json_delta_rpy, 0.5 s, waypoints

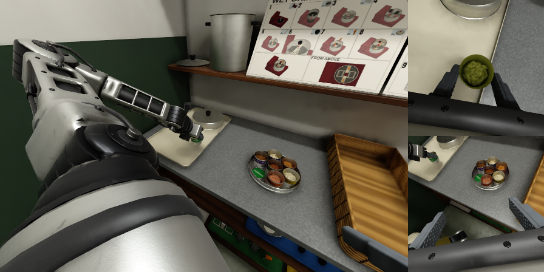R 331 -16 272, 34 68 -65, 89 -45 -1, 110. L 330 509 92, 52 32 -79, 53 -85 0, 56. Base. Camera 88 72 481, 44 66 -62, 83 -55 0

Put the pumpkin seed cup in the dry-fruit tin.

{"right": {"position": {"x": 0.1, "y": -0.1, "z": -0.1}}, "left": {"position": {"x": 83.8, "y": -159.0, "z": 14.3}, "rotation": {"roll": -0.1, "pitch": -0.2, "yaw": -35.0}, "grip": 0.44}}
